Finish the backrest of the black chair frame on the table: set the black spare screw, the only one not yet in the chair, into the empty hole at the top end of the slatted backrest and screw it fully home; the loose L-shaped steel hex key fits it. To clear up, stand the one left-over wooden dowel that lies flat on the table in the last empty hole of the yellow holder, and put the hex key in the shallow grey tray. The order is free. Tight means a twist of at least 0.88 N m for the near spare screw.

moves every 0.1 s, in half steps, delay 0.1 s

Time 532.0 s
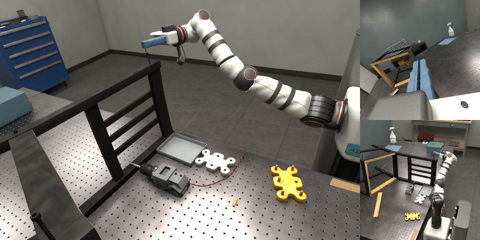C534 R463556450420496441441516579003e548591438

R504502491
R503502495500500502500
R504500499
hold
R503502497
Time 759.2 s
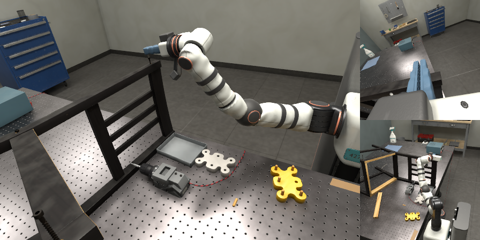C534 R465561451417521552554503584003e543606410

R501504496498486500500
hold
hold
R501496496500496500500
R500490498498488500500
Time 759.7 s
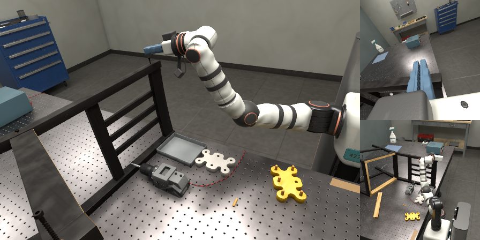C534 R465561450413520545547503588003e543607411

R500492498493456503500
R501496496488422507500
R502494499489408512500
R506494499490406516500
R511494498489422520500
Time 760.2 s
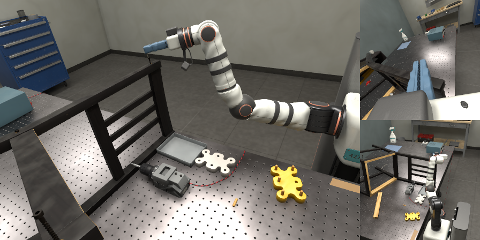C534 R464560450402518497499511599003e542606422

R511496498487444522500
R509496498485456521500
R506498501485460521500
R507500504485464521500
R506504501489482512500
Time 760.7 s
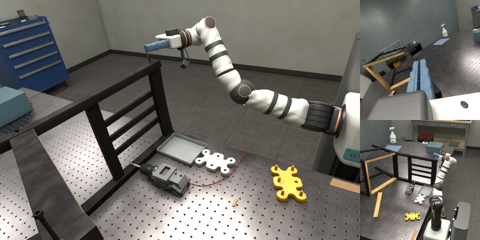C534 R465559450419494441441515579003e548598439

R505506497497498503500
hold
hold
R505500497
hold
